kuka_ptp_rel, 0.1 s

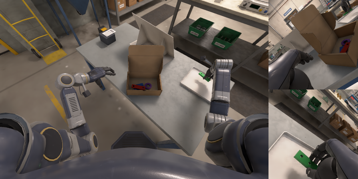R joints 54 41 -38 67 5 -68 32, 547 -530 859, 0 0 -100, 66 -75 0, 17, tips 15 31 124, 21 63 125, 4 61 125, -13 59 122, -28 59 109. L joints 25 9 -5 108 53 -86 -55, 464 168 932, 26 -27 -93, -64 67 -37, 96, tips 15 12 123, 21 -104 125, 4 -106 125, -12 -106 121, -28 -105 102. Torso joints 610. Base. Head 0 60. Camera 100 -1 1453, 49 0 -87, 0 -100 0

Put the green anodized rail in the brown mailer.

R: PTP_REL {A1 0.33, A2 -2.54, A3 -0.71, A4 4.94, A5 -0.83, A6 -2.12, A7 -0.52}
R: GRIP(1.9)
